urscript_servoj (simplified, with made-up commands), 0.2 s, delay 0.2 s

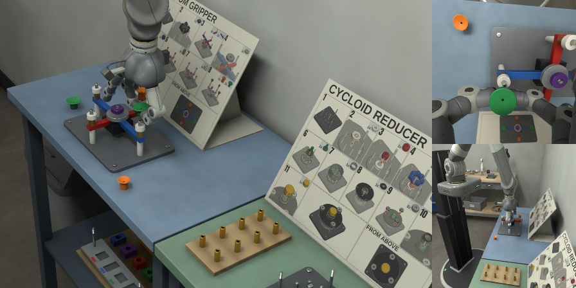R joints 4 36 9 126 -7 23 -112, 472 52 123, -3 8 -100, -35 93 9, 10, tips 0 -20 157, 30 102 173, 0 13 160, -30 103 174. Torso joints 920. Camera 224 -1316 962, 25 80 -55, 96 -27 5
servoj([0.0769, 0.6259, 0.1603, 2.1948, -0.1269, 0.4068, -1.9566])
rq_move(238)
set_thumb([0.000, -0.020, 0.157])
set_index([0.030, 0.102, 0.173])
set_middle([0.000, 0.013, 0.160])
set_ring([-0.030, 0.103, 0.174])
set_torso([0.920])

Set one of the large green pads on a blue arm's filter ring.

servoj([0.0746, 0.6524, 0.1647, 2.1962, -0.1191, 0.3783, -1.9449])
rq_move(255)
set_thumb([0.000, -0.015, 0.155])
set_index([0.030, 0.099, 0.175])
set_middle([0.000, 0.004, 0.155])
set_ring([-0.030, 0.108, 0.170])
